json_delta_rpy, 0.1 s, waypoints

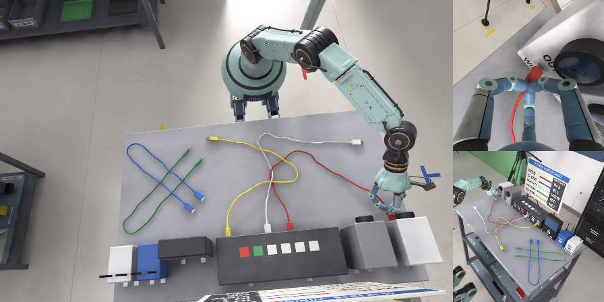R 713 303 35, 68 -2 -74, 24 -94 25, 1, tips 0 -9 133, 5 3 131, -7 7 134. Base. Camera 832 -162 948, -39 -2 -92, 10 99 -7

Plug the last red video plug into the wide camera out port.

{"arm": {"position": {"x": -2.0, "y": -0.5, "z": 0.0}, "thumb": {"thumb_x": 0.0, "thumb_y": 7.0, "thumb_z": -5.0}, "index": {"index_x": -6.0, "index_y": -3.0, "index_z": -4.0}, "middle": {"middle_x": 9.0, "middle_y": -7.0, "middle_z": -8.0}}, "base": {"forward": 0.0, "left": 0.1, "turn_left": 0.0}}
